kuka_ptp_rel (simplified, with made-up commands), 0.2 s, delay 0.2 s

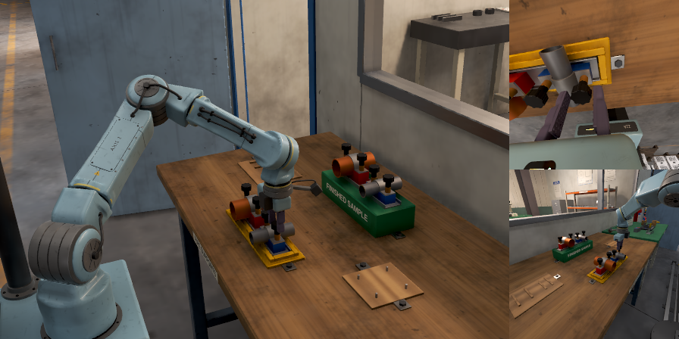R joints -52 59 -76 109 40 81 107, 540 55 90, 0 0 -100, 6 -100 0, 37. Torso joints 530. Base. Camera 99 -1048 774, 30 86 -41, 93 -35 -6

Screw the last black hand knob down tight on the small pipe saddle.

PTP_REL {A1 2.72, A2 -4.07, A3 6.78, A4 -1.15, A5 -3.56, A6 -5.52, A7 -18.05}
